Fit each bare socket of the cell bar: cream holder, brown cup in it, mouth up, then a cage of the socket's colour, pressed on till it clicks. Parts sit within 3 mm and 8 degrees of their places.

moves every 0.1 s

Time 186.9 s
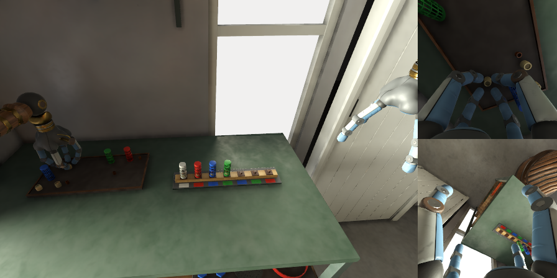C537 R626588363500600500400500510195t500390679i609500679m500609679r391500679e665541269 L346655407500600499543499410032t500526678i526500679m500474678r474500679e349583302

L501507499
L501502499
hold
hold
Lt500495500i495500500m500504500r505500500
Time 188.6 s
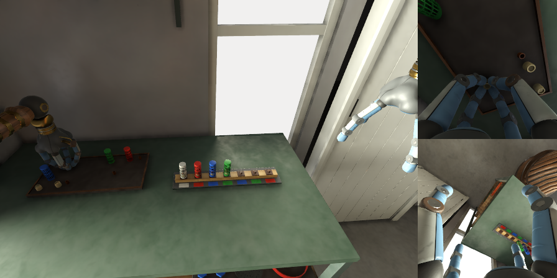C537 R626588363500600500400500510195t500390679i609500679m500609679r391500679e665540269 L346657407500600500543500410013t500515678i517500678m500483678r484500678e349584302

hold
Li486499492
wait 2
L500495499
L501489499
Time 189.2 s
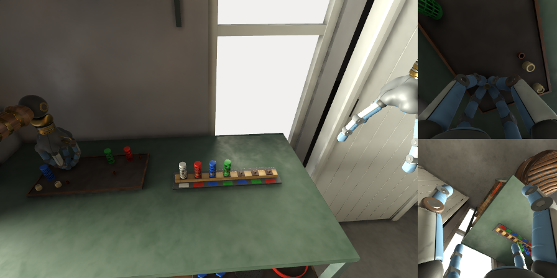C537 R626588363500600500400500510195t500390679i609500679m500609679r391500679e665540269 L346656407500600500543500410013t500515678i517500678m500483678r484500678e349584302

L505480498
L510473498
L523470498500499500500e501486503
L536472497e501486502
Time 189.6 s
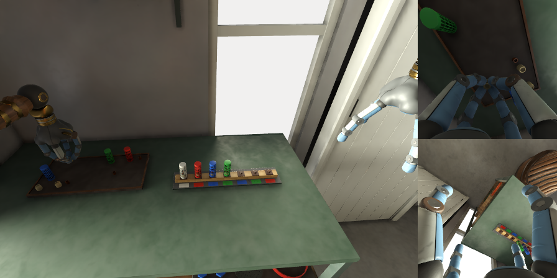C537 R626588363500600500400500510195t500390679i609500679m500609679r391500679e665541269 L354646407500600500544500410013t500515678i517500678m500483678r484500678e348579302

L546478496500498500500e503491505
L551484495500497499500e504495507
L553488496500497499500
L553492496499496499500
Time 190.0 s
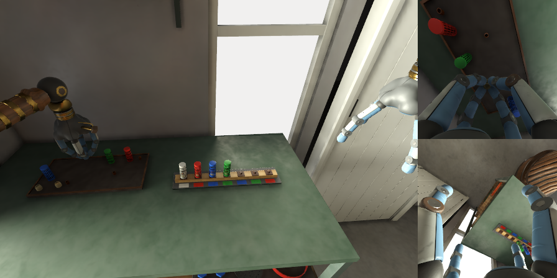C537 R626588363500600500400500510195t500390679i609500679m500609679r391500679e665541269 L376639405500600500548500412013t500515678i517500678m500483678r484500678e348576303

L555492496499496499500e510501514
L554494495500497500500e511500516
L554494495500497500500e512497517
L554494495500497499500
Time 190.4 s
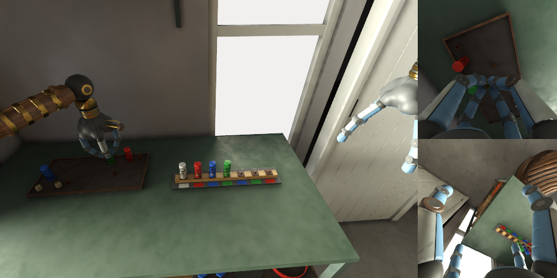C537 R626588363500600500400500510195t500390679i609500679m500609679r391500679e665541269 L399637404500600500553501415013t500515678i517500678m500483678r484500678e352576309

L554493496500497499500
L553493496500497499500e518500522
L553493496499497499500e520498523
L553493495499496499500e522497525
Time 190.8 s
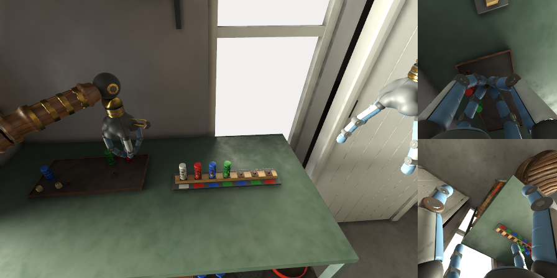C537 R626589363500600500400500510195t500390679i609500679m500609679r391500679e665541269 L423635402500600500557500418013t500515678i517500678m500483678r484500678e359576318

L554494495500496500500e524498525
L554493495500497500500m499513493r513501493e525498525
L553492496500497499500e527496525
Re499502504 L553495495500497499500e529500525
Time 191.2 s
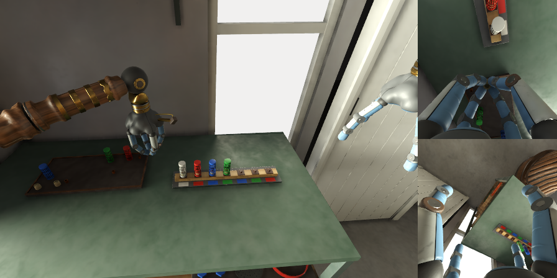C537 R626587363500600500400500510195t500390679i609500679m500609679r391500679e664540269 L447630401500600500561500421013t500515678i516500678m500483678r484500678e369571328

L553492496500497499500e533497526
L553494495500497499500e533497524
L553495495500497499500e534497523
L553493495500497500500
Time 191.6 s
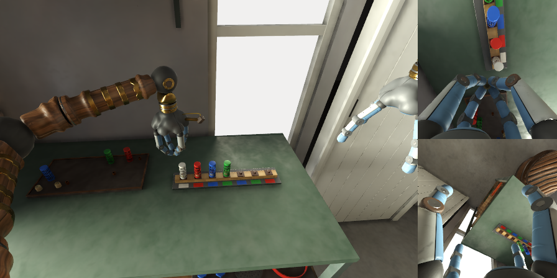C537 R626589363500600500400500510195t500390679i609500679m500609679r391500679e664540269 L470629399500600500565500424013t500515678i516500678m500483678r484500678e383571338

L552493495500497500500
L552493496501496499500
L552494496501496499500e542497519
Re499499504 L553494495500497499500e544493517
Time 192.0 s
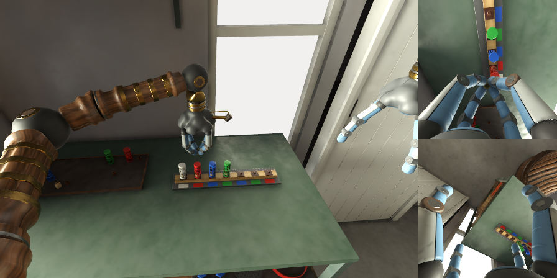C537 R625589363500600500400500510195t500390679i609500679m500609679r391500679e664541268 L494627398500600500569500428013t500515678i516500678m500483678r484500678e400571347

L553494495500497499500e544495515
L552496495501497499500e547498514
L552500496501497500500e546501511
L550507496501497500500e549504510
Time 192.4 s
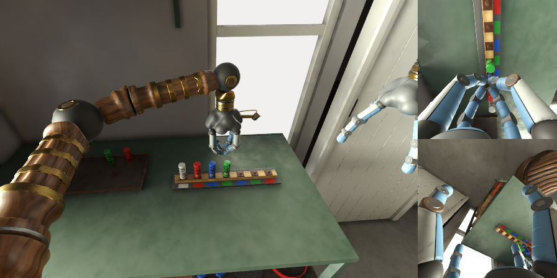C537 R625589363500600500400500510195t500390679i609500679m500609679r391500679e664541268 L517627396500600500573500431013t500515678i516500678m500483678r484500678e420569353

L545517495500497499500e543510507
L538528495500497499500i487500493e535514504
L527534497
L516536498501499499500
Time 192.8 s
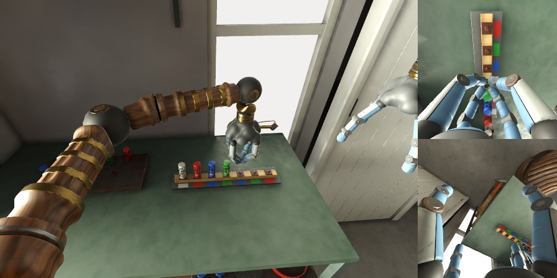C537 R625588363500600500400500510195t500390679i609500679m500609679r391500679e663540268 L532636395500600499575500434013t500515678i516500678m500483678r484500678e435572355

L507532498
L502525499
L500517499
L499510499
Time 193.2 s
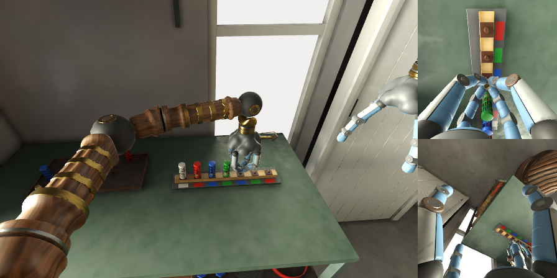C537 R625588363500600500400500510195t500390679i609500679m500609679r391500679e664540268 L534649395500600500575500434013t500515678i516500678m500483678r484500678e437580355

L499504499
hold
L499499499
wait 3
Lt500491494i487501493m501513493r514499492
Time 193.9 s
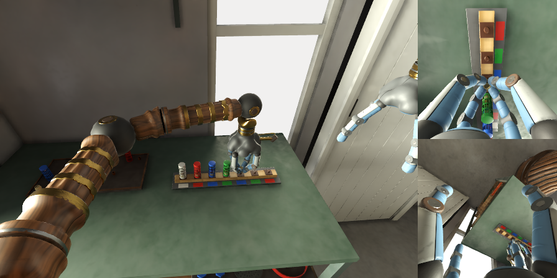C537 R625588363500600500400500510195t500390679i609500679m500609679r391500679e664540268 L534649395501600500575499434013t500515678i516500678m500483678r484500678e437581355

hold
hold
hold
hold
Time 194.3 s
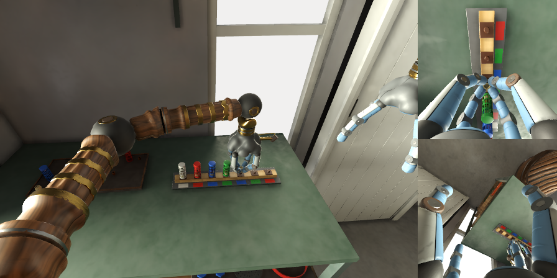C537 R625588363500600500400500510195t500390679i609500679m500609679r391500679e664540268 L534649395501600500575499434013t500515677i517501678m501483678r484499678e437581355

L497499499i487499493m499513493r513501493
Le501498500
hold
hold
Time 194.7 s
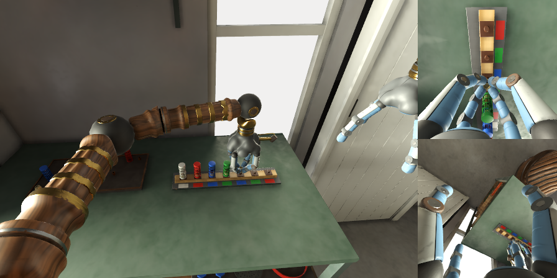C537 R625589363500600500400500510195t500390679i609500679m500609679r391500679e664540268 L534650395501600500575499434013t500515677i517501678m501483678r484500678e436580355

hold
L499500499
L499502498
L499504498
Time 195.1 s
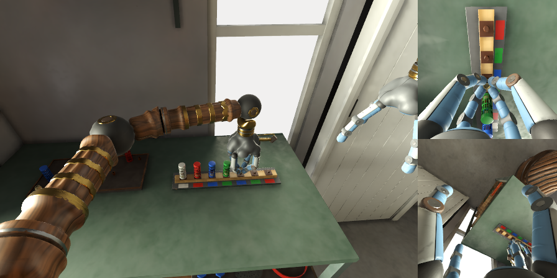C537 R625589363500600500400500510195t500390679i609500679m500609679r391500679e664540268 L534651395501600500575499434013t500515677i517501678m501483678r484500678e436580355

L499504499
L499504499t500492496i487498493m499513493r513502493
L499504499
L499504499
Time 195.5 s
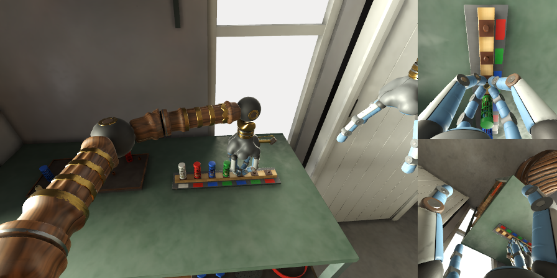C537 R625589363500600500400500510195t500390679i609500679m500609679r391500679e664540268 L534653395501600500575499434013t500515678i516500678m500483678r484501678e437582355

L499503499
L499502499
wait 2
Lt500493497i490500495m500510495r510500495
Lt500498499i497500498m500503498r503500498
Lt500501500i501500500m500499500r499500500
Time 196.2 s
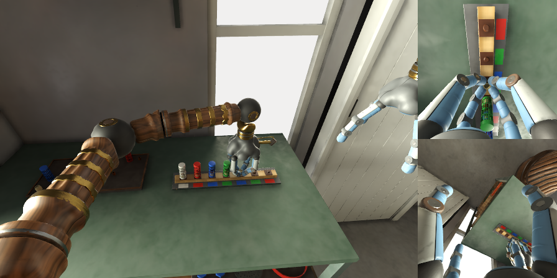C537 R625589363500600500400500510195t500390679i609500679m500609679r391500679e664540268 L534654395501600500575499434015t500516678i518500679m500482678r483500679e437583355

Lt500501500i501500500m500499500r499500500
Lt500502500i502500500m500498500r498500500
Lt500502500i502500500m500498500r498500500
Lt500505500i505500500m500495500r495500500
Lt500505500i505500500m500495500r495500500
Lt500504500m500497500
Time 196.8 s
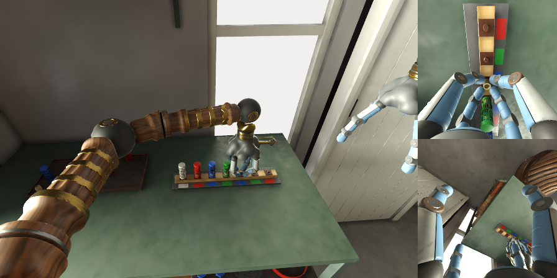C537 R625589363500600500400500510195t500390679i609500679m500609679r391500679e664540268 L534654395501600500575499434024t500521678i522500679m500477678r478500679e437583355

Li502500500
hold
hold
L499494499
L499488499
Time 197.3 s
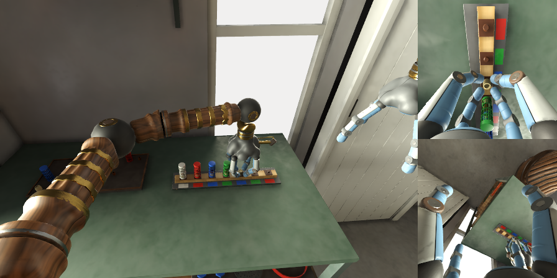C537 R625589363500600500400500510195t500390679i609500679m500609679r391500679e664540268 L534653395501600500575499434027t500523678i524500679m500476678r476500679e437582355

L498479499
L496470499e500484501
L492460499500499500500e497478501
L486454500e494476501
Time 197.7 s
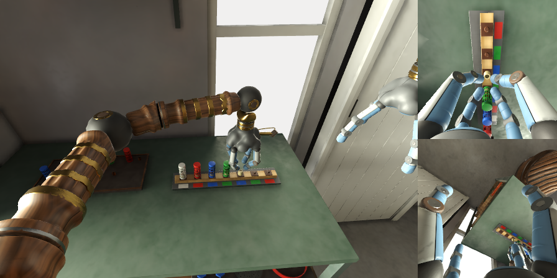C537 R625589363500600500400500510195t500390679i609500679m500609679r391500679e664541268 L533641395501600500576500435027t500523678i524500679m500476678r476500679e435576355

L477455499e485479499
L467460500e475480497
L456471501
L448483501
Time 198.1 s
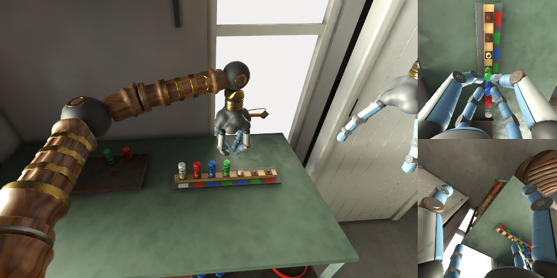C537 R625588363500600500400500510195t500390679i609500679m500609679r391500679e664540269 L519623395501600501576500435027t500523678i524500679m500476678r476500679e423566354

L445495501499499500500
L445502501e458504489
L445506500e457503486
L445506500500499501500e460504485
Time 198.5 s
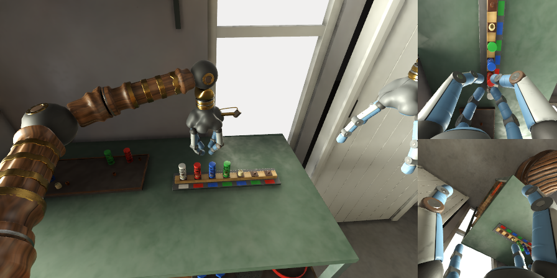C537 R625589363500600500400500510195t500390679i609500679m500609679r391500679e664541268 L499624396501600500576499435027t500523678i524500679m500476678r476500679e402569348

L445507500e462508484
L445506501e462507481
L444507501e463507480
L444507501e464506479
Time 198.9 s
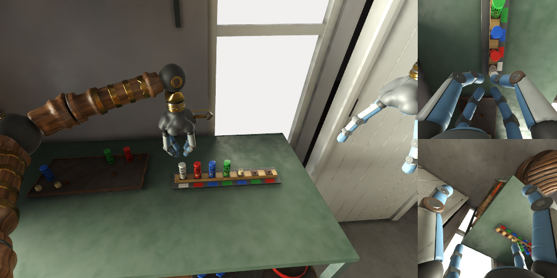C537 R625588363500600500400500510195t500390679i609500679m500609679r391500679e664540268 L472627396501600500577500436027t500523678i524500679m500476678r476500679e384570339

L445505500500499500500
L445507500
L445507501e471505477
L445507500
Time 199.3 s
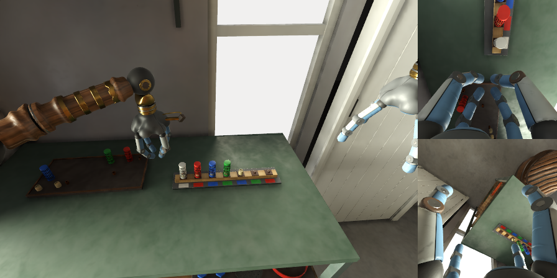C537 R626588363500600500400500510195t500390679i609500679m500609679r391500679e664541268 L451629397501600501577499437027t500523678i524500679m500476678r476500679e369573328

L445507500500499501500
L446506500e478504477
L446507500e480504478
L446507501e481502478
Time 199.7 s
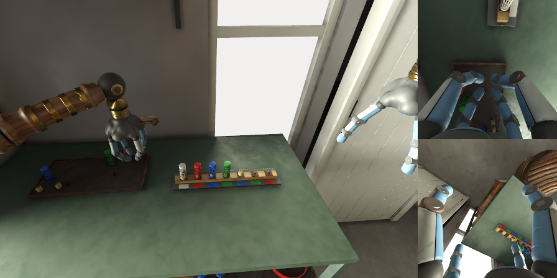C537 R626589363500600500400500510195t500390679i609500679m500609679r391500679e665541268 L427633397501600500578500437027t500523678i524500679m500476678r476500679e358576316

L451508500500499500500e485503482
L457504500
L465503500
L473502500
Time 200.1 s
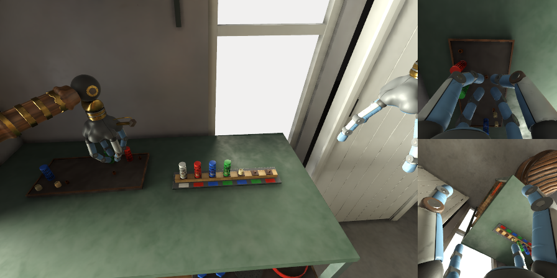C537 R626588363500600500400500510195t500390679i609500679m500609679r391500679e665540269 L405635398501600500578499438027t500523678i524500679m500476678r476500679e351576308

L482502499
L489501499
L496500499
hold
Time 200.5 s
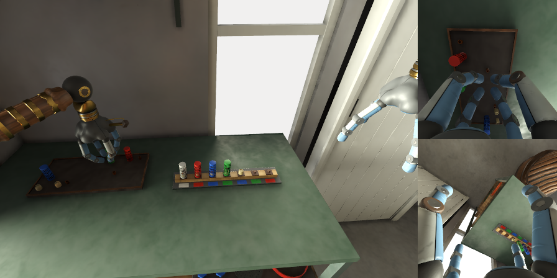C537 R626588363500600500400500510195t500390679i609500679m500609679r391500679e665540269 L399636398501600500578500438027t500523678i524500679m500476678r476500679e350577306

hold
hold
L500499499
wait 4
L501499499
hold
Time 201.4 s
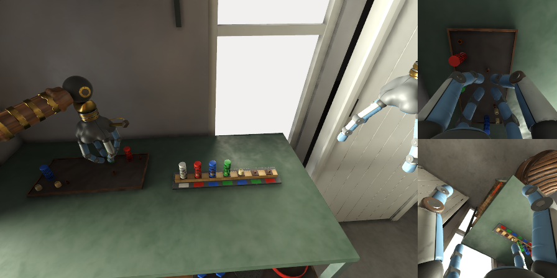C537 R626588363500600500400500510195t500390679i609500679m500609679r391500679e664540269 L399636398501600500578500438027t500523678i524500679m500476678r476500679e350577306

L501499499
hold
hold
L500503499t500499500i498500500m500501500r502500500
L500508499t500498499i497500498m500502499r503500498
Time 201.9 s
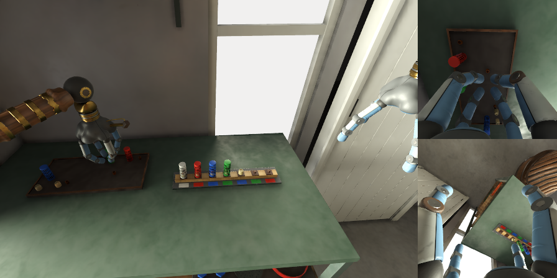C537 R626588363500600500400500510195t500390679i609500679m500609679r391500679e664540269 L400637398501600500578500438027t500523678i523500679m500477678r477500679e350578306

L500516498t500495498i492500496m500507497r508500496e502507502
L500523498t500501500i500500501m500499500r500499500e502511501
L500529499500500500500t500498499i497500499m500503499r504500499e503515502
L500533499t500495498i493500497m500507497r507500497e503518501
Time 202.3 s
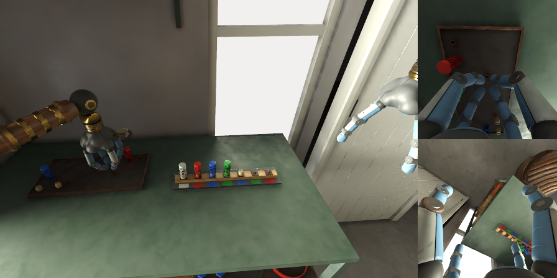C537 R626589363500600500400500510195t500390679i609500679m500609679r391500679e665541269 L400647398501600500578499438023t500521678i520500678m500479677r480500677e350583305

L500528499t500492496i488500493m500511494r512500494e503516501
L500522498i490500495e503511502
L500514498t500505503i507500504m500493504r493500504e502508501
L500508499t500507504i510500506r489500506
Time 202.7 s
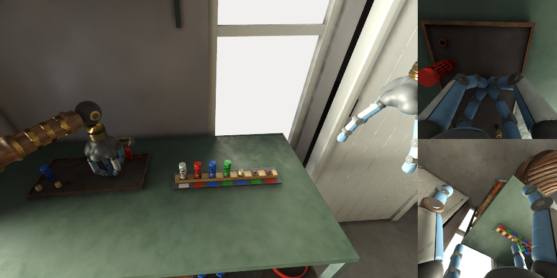C537 R626588363500600500400500510195t500390679i609500679m500609679r391500679e665540269 L400658398501600500578500438014t500517676i515500675m500484675r486500675e351588305

Lt500506504m500492505
L500500499
Li502500501m500499501
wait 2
Lt500494500i496500500m500505500r505500500
hold
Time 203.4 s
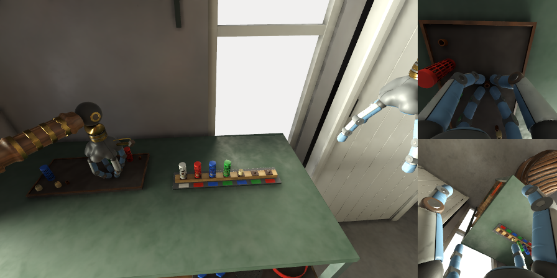C537 R626588363500600500400500510195t500390679i609500679m500609679r391500679e665540269 L400658398501600500578500438022t500520679i521500679m500479679r479500679e351588305

Lt500494500i495500500m500505500r505500500
Lt500494500i495500500m500505500r505500500
Lt500494500i495500500m500505500r505500500
Lt500494500i495500500m500505500r506500500
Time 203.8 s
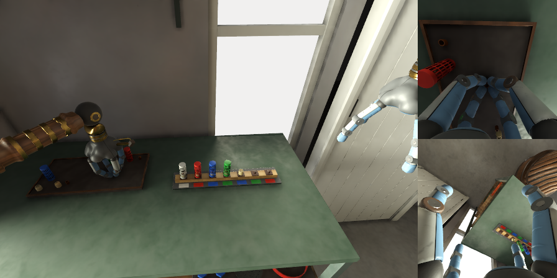C537 R626588363500600500400500510195t500390679i609500679m500609679r391500679e665540269 L400658398501600500578500438009t500513680i515500679m500484680r485500679e351588305

Lt500500499i494500499m500501499r506500499
Lt500496497i496500497m500506497r505500497
Lt500492495i492500494m500510494r509500494
Lt500489494i488500492m500514492r513500491
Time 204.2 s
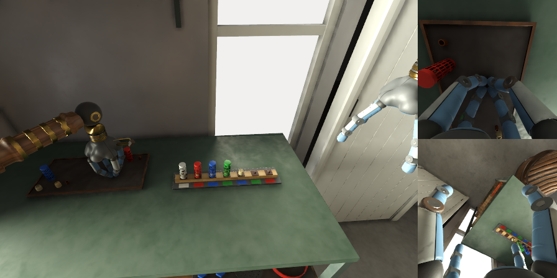C537 R626588363500600500400500510195t500390679i609500679m500609679r391500679e665540269 L400658398501600500578500438007t500512679i514500679m500485679r487500679e351588305

hold
Lt500491495r512500493
Lr511499494
hold
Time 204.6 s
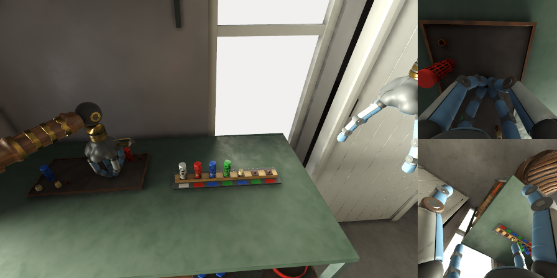C537 R626588363500600500400500510195t500390679i609500679m500609679r391500679e665540269 L400658398501600500578500438006t500511679i514500678m500485679r487500678e351588305

hold
L500495499
L500489499
L503479499
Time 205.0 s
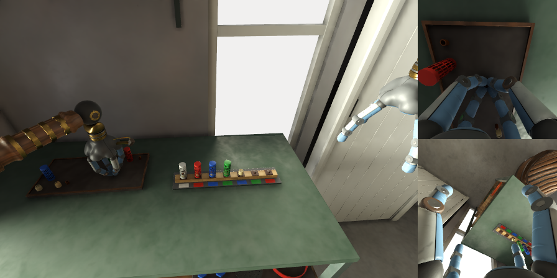C537 R626588363500600500400500510195t500390679i609500679m500609679r391500679e665540269 L400656398501600500578500438006t500511679i514500678m500485679r487500679e351588305

L507471499
L518465499e505481511
L530464499e511480519
L542470499e516485524
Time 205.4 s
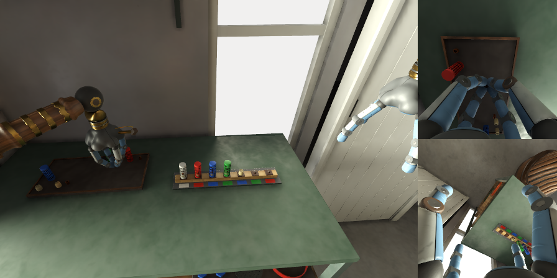C537 R626588363500600500400500510195t500390679i609500679m500609679r391500679e665540269 L407643398501600500578500438006t500511679i514500678m500485679r487500679e352580309

L550478498500501500500e520490527
L553486498e521493526
L554489498e525494529
L554493497e527498529
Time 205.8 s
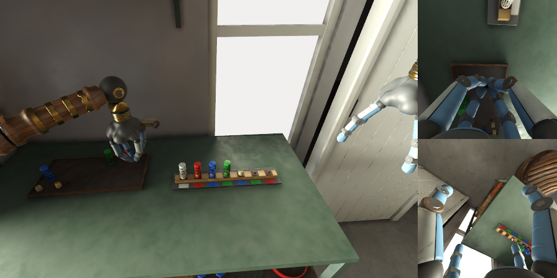C537 R626588363500600500400500510195t500390679i609500679m500609679r391500679e664540269 L430635397500600501578500437006t500511679i514500678m500485679r487500679e360576319

L555494497e529499529
Re500499504 L555493498500501499500e532497529
L555494498e535498529
L555494498e535496527
